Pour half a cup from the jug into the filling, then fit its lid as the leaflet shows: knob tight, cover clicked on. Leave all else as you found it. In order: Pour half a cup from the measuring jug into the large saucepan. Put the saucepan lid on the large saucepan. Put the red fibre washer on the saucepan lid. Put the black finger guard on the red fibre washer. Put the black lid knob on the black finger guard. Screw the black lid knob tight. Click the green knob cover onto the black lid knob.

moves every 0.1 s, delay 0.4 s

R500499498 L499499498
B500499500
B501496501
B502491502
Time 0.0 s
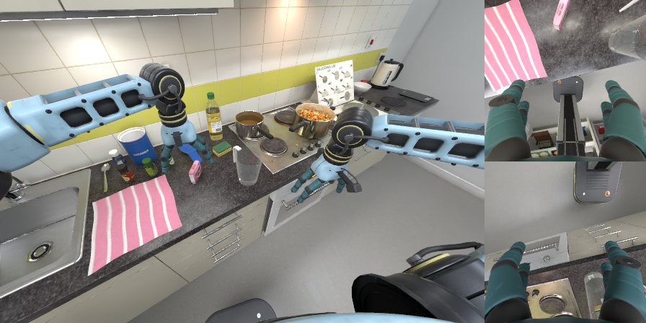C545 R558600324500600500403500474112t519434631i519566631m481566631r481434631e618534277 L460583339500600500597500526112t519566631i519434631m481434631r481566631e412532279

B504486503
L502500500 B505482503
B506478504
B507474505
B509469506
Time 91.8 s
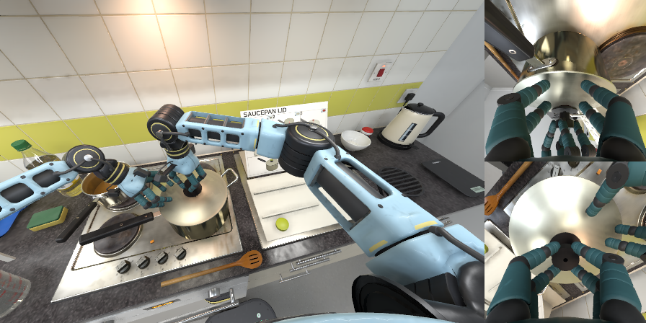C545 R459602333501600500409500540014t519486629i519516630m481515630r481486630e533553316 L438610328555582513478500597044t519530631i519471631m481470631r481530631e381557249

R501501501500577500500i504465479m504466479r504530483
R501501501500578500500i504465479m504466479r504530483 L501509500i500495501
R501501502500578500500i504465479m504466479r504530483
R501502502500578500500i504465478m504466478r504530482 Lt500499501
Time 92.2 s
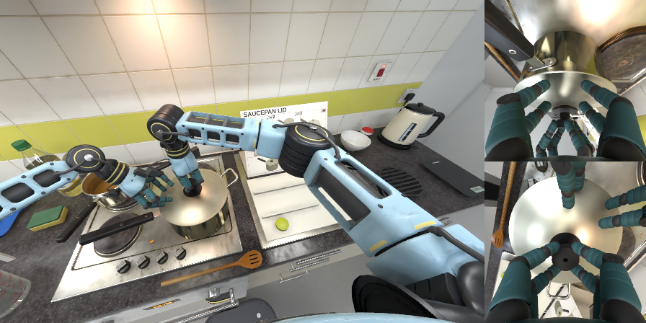C545 R459602333501600500443500582014t519485630i519516630m481515630r481486630e533553316 L438610328555582513478500598043t519530630i519471631m481470631r481530631e381557250

R501502502501578500500i504465479m504466479r504530483
R501502502501578500500i504465479m504466479r505530483 Lt500500501
R501501502501578500500i504465478m504466478r505530483 L502509499
R501502502500578500500i504465478m504466478r505530483 Li500496502
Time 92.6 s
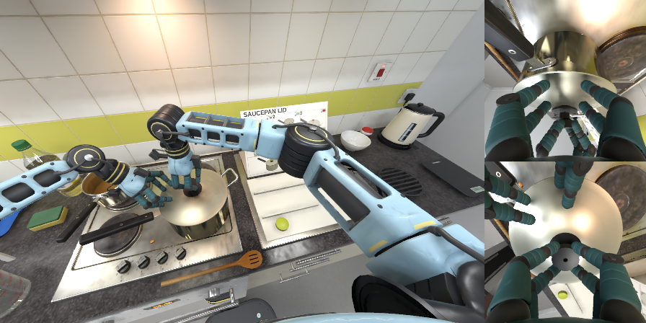C545 R459602332501600499525500597014t519485630i519516630m481515630r481486630e533553316 L438610328555582513478500597043t519530630i519470631m481470631r481530631e381557250

R501502502500577500500i504465478m504466478r505530483
R502502502500577500500i504465478m504466478r505530483e499506500
R502502502500578500500i504465478m504466478r505530483 Li500495502
R502501502500578500500i504465478m504466478r505530483
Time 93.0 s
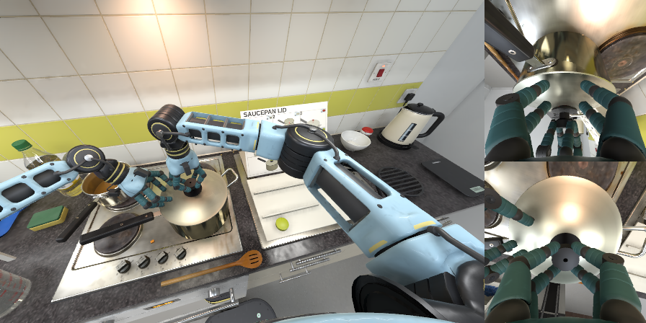C545 R459602333500600500590500544014t519485630i519516630m481515630r481486630e533554317 L438610328555582513477500597043t518529631i519470631m481470631r481530631e381557250

R502501502500578500500i504465478m504466478r505530483 Lt501501500
R502502502500578499500i504465478m504466478r505530483
R502502501500578499500i504465478m505466478r505530483
R502502501500578499500i505465478m505466478r505530483
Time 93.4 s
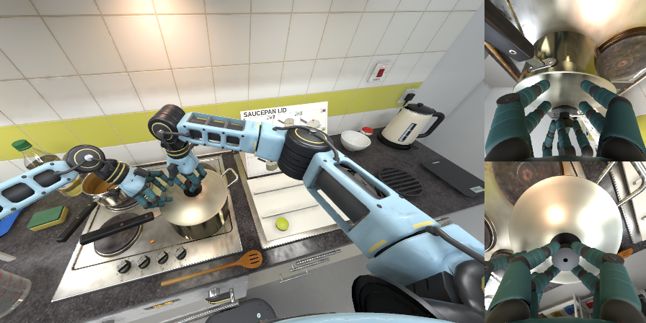C545 R459602333500600500592500461014t519485630i519516630m481515630r481486630e534555316 L438610328555582513477500597043t518530631i519470631m481470631r481530631e381557250

R502502501500578500500i505465478m505466478r505530483 L502508499
R502502501500577500500i505465478m505466478r505530483
R502502501500577500500i505465478m505466478r505530483
R502501501500577500500i505465478m505466478r505530483e497507499 Lt500501501
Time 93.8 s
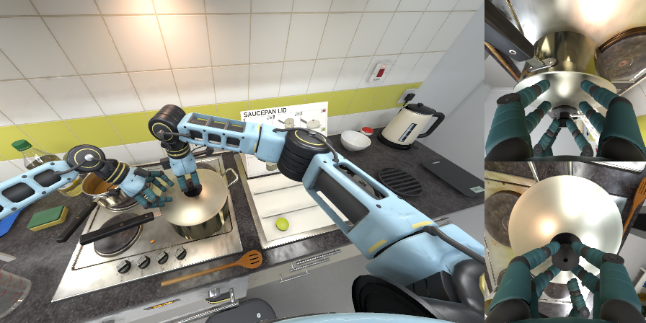C545 R459603333500600500530500405014t519486629i519516630m481515630r481486630e534556316 L438610328555582512478500597043t519530631i519470631m481470631r481530631e381557250

R502501501500578500500i505465478m505466478r505530483
R502502500500575500500i505465478m505466478r505530483 Li500494501
R501502500499556500500i505465478m505466478r505530483
R501501500499533500500i505465478m505466478r505530483
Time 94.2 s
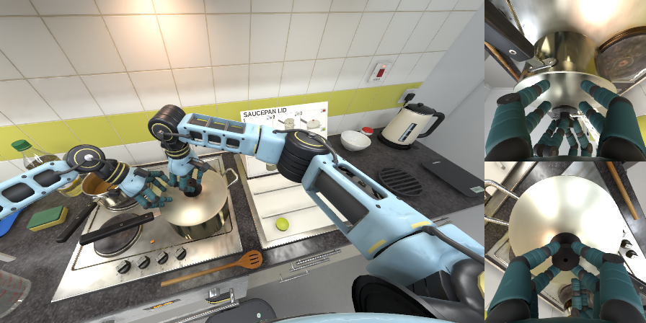C545 R459603333500600500447500415014t519486629i519516630m481515630r481486630e534557316 L438610328555582512478500598043t519530631i519470631m481470631r481530631e381557250

Ri505465478m505466478r505530483
Ri505465478m505466478r505530483 L502509499
Ri505465478m505466478r505530483
Ri505465478m505466478r505530483
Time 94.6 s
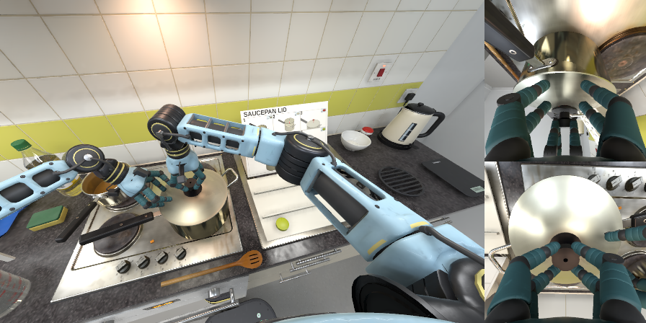C545 R459602333500600501402500480014t519486629i519516630m481515630r481486630e533559316 L438610328555582513477500597043t518530631i519470631m481470631r481530631e381557249

Rt499514494i503479490m503479490r503517492
Rt500501499i500498499m500498499r500502499 Lt501502500
R501502500500499500500t500498500i500502500m500502500r500498500
Rt499496500i500503500m500504500r500496500
R501502500500494500500t499491500i500508500m500510500r500489500
